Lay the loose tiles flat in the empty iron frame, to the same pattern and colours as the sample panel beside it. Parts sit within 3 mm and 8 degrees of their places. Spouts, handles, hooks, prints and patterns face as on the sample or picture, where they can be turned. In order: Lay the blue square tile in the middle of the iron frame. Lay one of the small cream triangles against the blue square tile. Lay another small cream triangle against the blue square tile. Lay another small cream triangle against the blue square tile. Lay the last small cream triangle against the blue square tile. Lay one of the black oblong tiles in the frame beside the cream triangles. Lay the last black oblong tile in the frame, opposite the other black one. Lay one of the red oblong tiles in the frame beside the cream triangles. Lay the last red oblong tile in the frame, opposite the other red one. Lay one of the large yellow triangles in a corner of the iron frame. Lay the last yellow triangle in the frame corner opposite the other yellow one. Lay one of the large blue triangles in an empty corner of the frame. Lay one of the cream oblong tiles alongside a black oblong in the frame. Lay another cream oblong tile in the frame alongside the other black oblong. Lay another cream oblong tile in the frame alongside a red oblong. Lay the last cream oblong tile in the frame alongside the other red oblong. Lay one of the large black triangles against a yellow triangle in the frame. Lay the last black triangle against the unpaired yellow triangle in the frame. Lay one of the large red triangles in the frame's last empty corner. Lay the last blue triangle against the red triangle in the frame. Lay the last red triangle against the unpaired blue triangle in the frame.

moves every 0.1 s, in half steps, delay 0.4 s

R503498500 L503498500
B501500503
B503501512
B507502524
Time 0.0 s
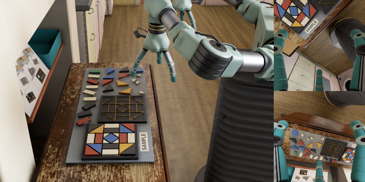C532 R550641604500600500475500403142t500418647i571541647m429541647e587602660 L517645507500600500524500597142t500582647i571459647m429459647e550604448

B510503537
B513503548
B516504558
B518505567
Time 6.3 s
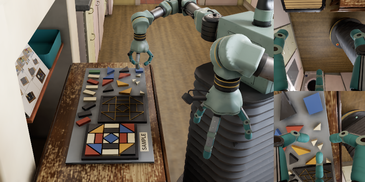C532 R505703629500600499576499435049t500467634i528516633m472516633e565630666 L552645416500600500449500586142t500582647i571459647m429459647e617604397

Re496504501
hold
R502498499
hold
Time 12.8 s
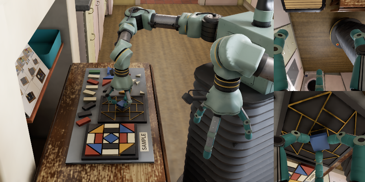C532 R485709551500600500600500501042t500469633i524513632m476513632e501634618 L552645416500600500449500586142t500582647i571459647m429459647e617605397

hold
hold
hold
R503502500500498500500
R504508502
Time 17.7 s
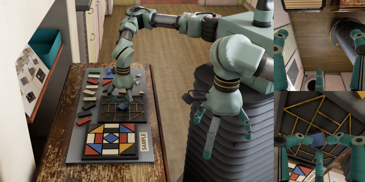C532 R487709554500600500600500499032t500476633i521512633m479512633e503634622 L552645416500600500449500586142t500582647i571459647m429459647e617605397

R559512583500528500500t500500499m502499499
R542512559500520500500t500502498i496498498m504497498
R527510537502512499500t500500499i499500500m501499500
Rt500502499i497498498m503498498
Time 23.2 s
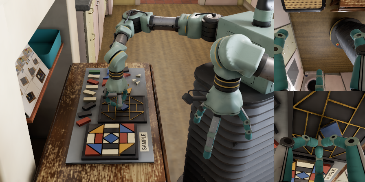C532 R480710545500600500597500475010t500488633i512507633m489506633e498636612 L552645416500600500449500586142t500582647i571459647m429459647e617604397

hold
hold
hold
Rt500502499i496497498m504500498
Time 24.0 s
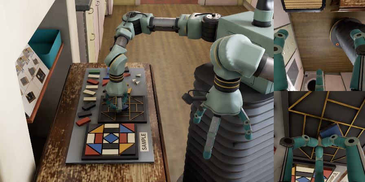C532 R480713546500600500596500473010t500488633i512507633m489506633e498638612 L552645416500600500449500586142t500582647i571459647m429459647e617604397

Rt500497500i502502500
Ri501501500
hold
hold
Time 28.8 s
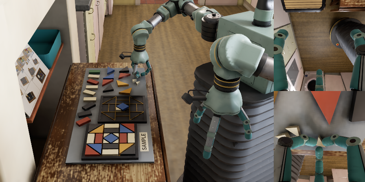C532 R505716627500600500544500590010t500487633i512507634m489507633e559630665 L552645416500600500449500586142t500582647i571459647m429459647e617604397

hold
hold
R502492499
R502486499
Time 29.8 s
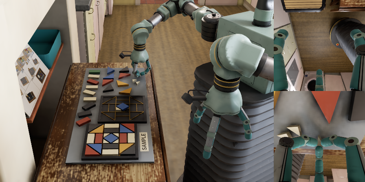C532 R505714627500600500544500590010t500487633i511506633m489506633e559629665 L552645416500600500449500586142t500582647i571459647m429459647e617604397

R478476366500490500500
R478484359500490500500
R478492356500488500500
R478494356500490500500
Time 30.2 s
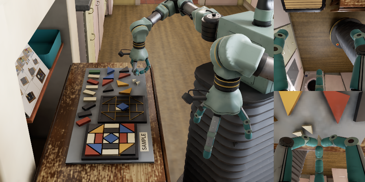C532 R503708617500600500541500591010t500487633i511506633m489506633e550629662 L552645416500600500449500586142t500582647i571459647m429459647e617604397

R477496354498490501500e373512404
R477498354498490501500
R477500354498488501500
R479506357500488500500
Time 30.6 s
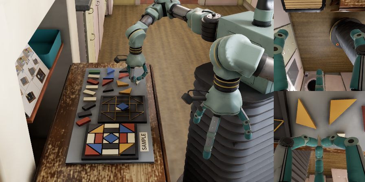C532 R499706592500600500535500594010t500487633i511506633m489506633e528632650 L552645416500600500449500586142t500582647i571459647m429459647e617604397

R481510371500490500500
R484512391500492500500
R488510425
R493508453i496498498m505497496
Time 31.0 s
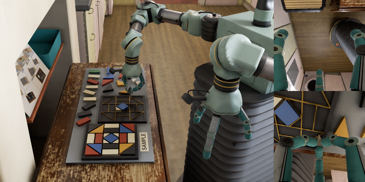C532 R495706566500600500529500596010t500487633i511506633m489506633e508634630 L552645416500600500449500586142t500582647i571459647m429459647e617604397

R498504480
R501502494498498501500
hold
R501498502
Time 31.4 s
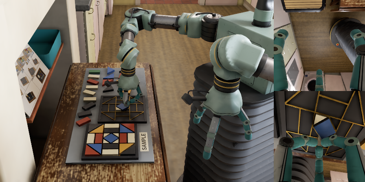C532 R492709547501600501525499597010t500487633i511506633m489506633e499636615 L552645416500600500449500586142t500582647i571459647m429459647e617604397

hold
hold
hold
R501502502
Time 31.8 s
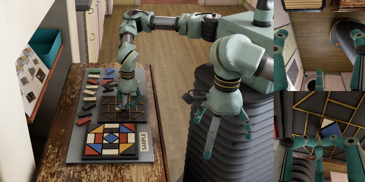C532 R491710546500600500524500597010t500487633i511507633m489505632e499636614 L552645416500600500449500586142t500582647i571459647m429459647e617604397

R502506503
R501512504
R501512502500498500500
R501512502i496497497m505499497
R503510500
hold
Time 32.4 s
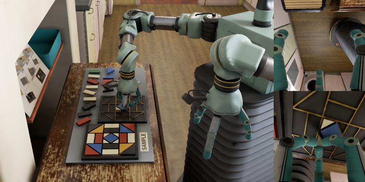C532 R491710546500600500524500597010t500487633i511507633m489505632e499637614 L552645416500600500449500586142t500582647i571459647m429459647e617604397

hold
R500498500
Ri497497497m503500498
hold
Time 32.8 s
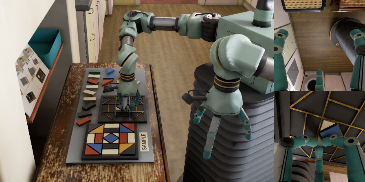C532 R491713546500600500523500597010t500487633i512507633m489505632e499638614 L552645416500600500449500586142t500582647i571459647m429459647e617604397

Rt500502499i498498498m502500499
Rt500501500i499499500m501500500
Rt500499500i500501500m499500500
Rt500497500i502501500m498501500
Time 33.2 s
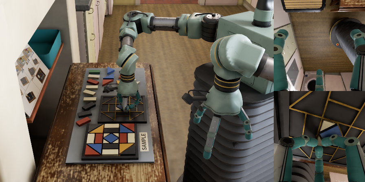C532 R491713546500600500523500597010t500487632i512507633m489506632e499638614 L552645416500600500449500586142t500582647i571459647m429459647e617604397

R503498500t500496500i503502500m497501500
Rt500497500
hold
hold
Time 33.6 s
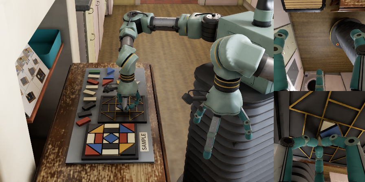C532 R491713546500600500523500597010t500487632i512507633m489506632e499638614 L552645416500600500449500586142t500582647i571459647m429459647e617604397

R501496502
R502488503
R503480508500496500500
R506476525500486500500m500501500
R509478547500472500500i499500500
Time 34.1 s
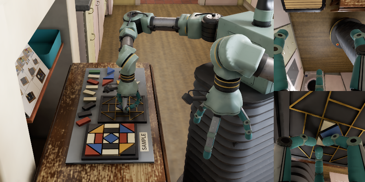C532 R491713546500600500523500597016t500484632i515508633m486507632e499638614 L552645416500600500449500586142t500582647i571459647m429459647e617604397

R517484579500454500500
R522490603500438500500
R526496622500428500500
R525498632500422500500
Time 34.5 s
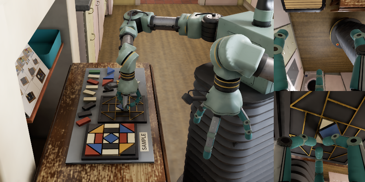C532 R492710548500600500518500598017t500484632i515508633m486507632e501636618 L552645416500600500449500586142t500582647i571459647m429459647e617604397

R527498633500420500500
R527500633500418500500
R525500632500418500500
R526504629500420500500
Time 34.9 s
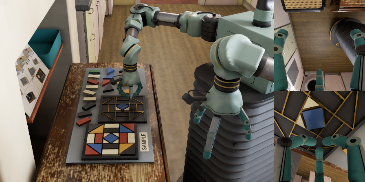C532 R495709566500600500481500598016t500484632i514508633m486508632e513633636 L552645416500600500449500586142t500582647i571459647m429459647e617604397

R525508617501428502500
R520512601501438502500
R514512571503456500500e556500526
R509510543502472499500e529504513
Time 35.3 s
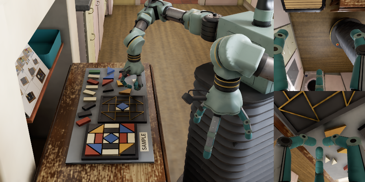C532 R499709590500600499436501577016t500484632i514508633m486508632e532632653 L552645416500600500449500586142t500582647i571459647m429459647e617604397

R504504519
hold
hold
hold
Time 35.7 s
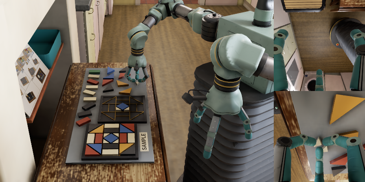C532 R502712607500600500414500551016t500484632i514508633m486508632e545632660 L552645416500600500449500586142t500582647i571459647m429459647e617605397

R503504498500498500500
R503512498
R502516499
R502514499
R500508500
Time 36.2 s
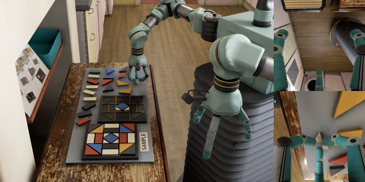C532 R502712609500600500412500548016t500484632i514508633m486508632e546632660 L552645416500600500449500586142t500582647i571459647m429459647e617605397

R503504500
hold
hold
hold
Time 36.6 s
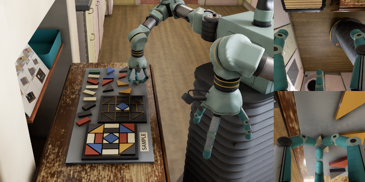C532 R502715608500600500412501547016t500484632i514508633m486508632e544632660 L552645416500600500449500586142t500582647i571459647m429459647e617605397

Rt500504500i496497499m503498500
Rt500505500i495497499m504498500
Rm504498500
Ri496498500m502499500
Rt500501499i497498498m502498498
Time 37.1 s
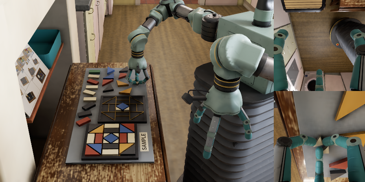C532 R503716609500600500412501547016t500484632i514508633m486508632e544632660 L552645416500600500449500586142t500582647i571459647m429459647e617605397

Rt500503498i495497496m505497496
hold
Rt500503498
hold
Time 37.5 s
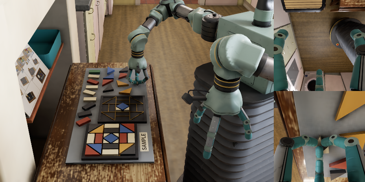C532 R503716609500600500412500547010t500487633i511507634m489507633e544632660 L552645416500600500449500586142t500582647i571459647m429459647e617605397

hold
R502492499
R502486499
R500478497
R499472491
R490468473501504502500
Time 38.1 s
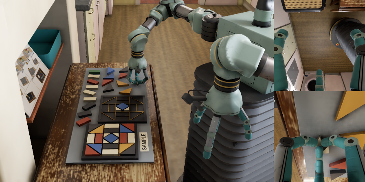C532 R503716609500600500412501547010t500487632i511507633m489507633e544632660 L552645416500600500449500586142t500582647i571459647m429459647e617605397

R480466451500508500500
R465466420500512500500
R454468395500516500500
R446476376500520500500
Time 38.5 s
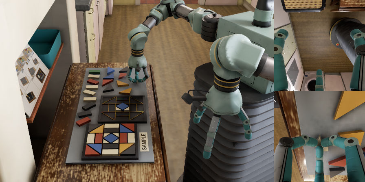C532 R502713608501600500412501547010t500487633i511507633m489507633e544632659 L552645416500600500449500586142t500582647i571459647m429459647e617605397

R444484370500522500500e377498406
R443496369500522500500e382498393
R443502369498520501500e391496386
R450510381500518503500
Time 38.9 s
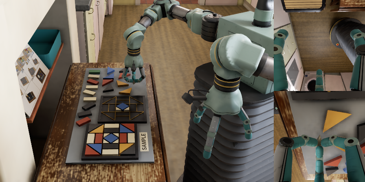C532 R496707593500600500416500554010t500487633i511507633m489507633e528632650 L552645416500600500449500586142t500582647i571459647m429459647e617605397

R460512399498516501500
R472512429498512501500
R481508457498508501500
R492504481
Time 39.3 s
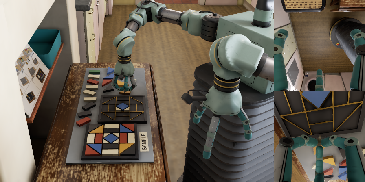C532 R485707570501600500423500564010t500487633i511507633m489507633e509631631 L552645416500600500449500586142t500582647i571459647m429459647e617604397

Ri496496496
R502498499
R503498500
hold
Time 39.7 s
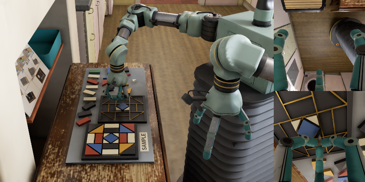C532 R480709557500600500428500570010t500487633i511507633m489507633e503633622 L552645416500600500449500586142t500582647i571459647m429459647e617604397

Ri497496497m503496497
R503502500
R503506500500502500500
R503510500
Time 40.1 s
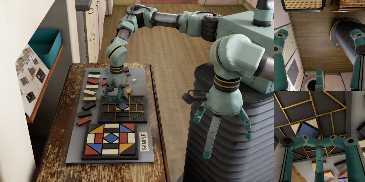C532 R480710557500600500428500570010t500487633i511506633m489507632e503633622 L552645416500600500449500586142t500582647i571459647m429459647e617604397

R502512499
R502512499
R503510500
hold
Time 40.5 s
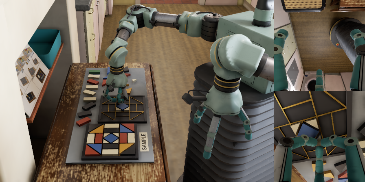C532 R480711557500600500429500570010t500486633i511506632m489506632e503633621 L552645416500600500449500586142t500582647i571459647m429459647e617604397

R503500500
hold
hold
R501496502
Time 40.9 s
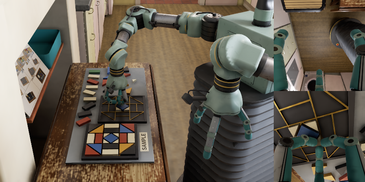C532 R480713557500600500429500570010t500486633i511506632m489506632e502635621 L552645416500600500449500586142t500582647i571459647m429459647e617604397

R500494500
R498494501500498500500
R498496501
hold
R501500502t500504497i497497498m502497498
hold
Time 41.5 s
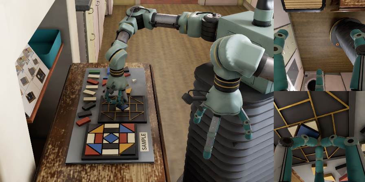C532 R479713557500600500429500570010t500486633i511506632m489506632e502634621 L552645416500600500449500586142t500582647i571459647m429459647e617604397

hold
hold
Ri498498499m501497499
Rt500501499i499499499m501499499
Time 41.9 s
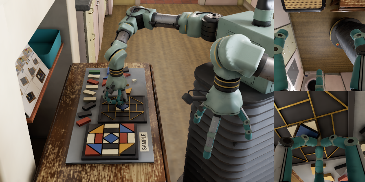C532 R479713557500600500428500570010t500486633i511506632m489506632e502634621 L552645416500600500449500586142t500582647i571459647m429459647e617604397

Rt500499500i501500500m499500500
Rt500497500i502501500m498502500
Rt500497500i503502500m497502500
Ri503502500
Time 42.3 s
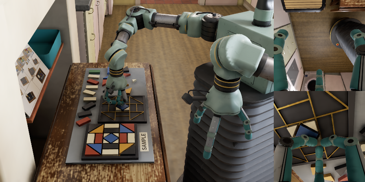C532 R479713557500600500428500570010t500486633i511506633m489506632e502634621 L552645416500600500449500586142t500582647i571459647m429459647e617604397

hold
Ri501501500
hold
Rt500501500
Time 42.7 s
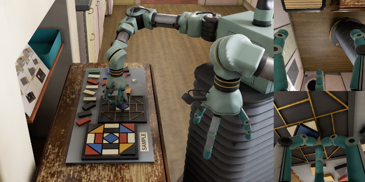C532 R479713557500600500428500570015t500483633i513507632m486507632e502634621 L552645416500600500449500586142t500582647i571459647m429459647e617604397

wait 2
R502490503
R505480507
R509474523
R516476543500498500500
R525484573500496500500
R533492594500492500500
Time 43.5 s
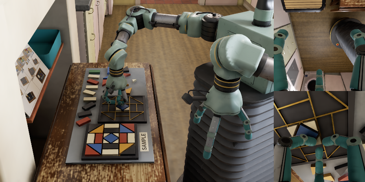C532 R479712557500600500428500570016t500484633i514508633m486508632e503634622 L552645416500600500449500586142t500582647i571459647m429459647e617604397

R539498613500492500500
R542498620500492500500
R543498622500492500500
R543498622502492499500
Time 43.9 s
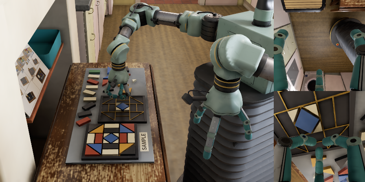C532 R483709568500600500427500568016t500484633i514508633m486508632e509632632 L552645416500600500449500586142t500582647i571459647m429459647e617604397

R543500622502492499500
R542504620502492499500
R538508608500494500500
R533510592501494502500e578502537
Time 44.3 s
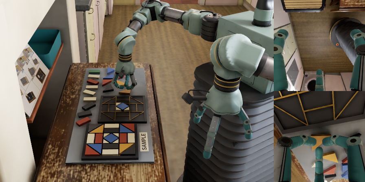C532 R490709590500600499423501564016t500484633i514508633m486508632e526632648 L552645416500600500449500586142t500582647i571459647m429459647e617604397

R524510564
R513510540
R506506518500498500500
hold
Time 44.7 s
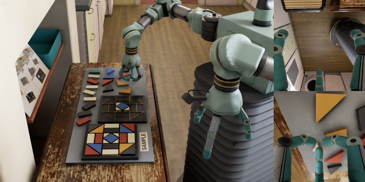C532 R496711610500600499421501561016t500484633i514508633m486508632e543631659 L552645416500600500449500586142t500582647i571459647m429459647e617604397

hold
hold
R503502498
R502510499500498500500
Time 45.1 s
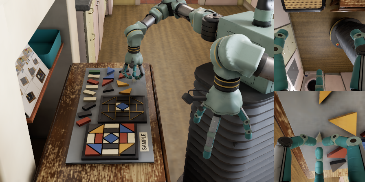C532 R498713615500600500420500560016t500484633i514508633m486508632e547631661 L552645416500600500449500586142t500582647i571459647m429459647e617604397

R502514499
R502512499
R502508499
hold
R503500500
